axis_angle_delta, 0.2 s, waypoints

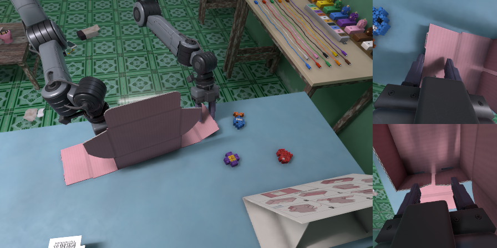R 543 -138 86, 1 0 -100, 100 -6 1, 65. L 567 230 34, 40 -9 -91, -8 -99 7, 45. Base. Camera 1027 -154 748, -51 33 -79, 48 88 6

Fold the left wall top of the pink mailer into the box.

right position: -0.7 0.0 -1.5; rotation: 0.07 0.99 0.11 1.2; gripper: 6.6
left position: -0.6 -3.1 3.1; rotation: -0.02 0.99 -0.16 0.3; gripper: 4.0
base: 0.0 0.0 0.0
